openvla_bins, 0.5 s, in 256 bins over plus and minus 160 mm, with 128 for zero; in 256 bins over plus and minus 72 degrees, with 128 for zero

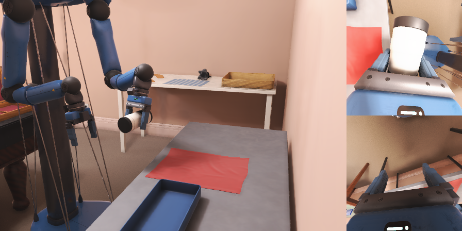R -367 97 1249, 18 97 18, 53 -25 81, 94. L -159 40 1258, -17 99 0, -85 -15 50, 72. Base. Camera 568, -1 -96 -29

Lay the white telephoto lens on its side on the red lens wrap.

128 128 128 128 128 128 255 128 128 128 128 128 128 169 161 122 131
